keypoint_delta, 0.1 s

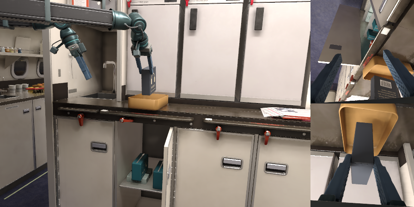R -41 32 1097, 16 79 60, -97 0 26, 40. L -285 60 1026, 42 91 7, -18 0 98, 80. Camera 628, 1 16 99, 100 -4 0

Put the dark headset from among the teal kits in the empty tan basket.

R502499527497500500506500499 L500500500500500499500500499
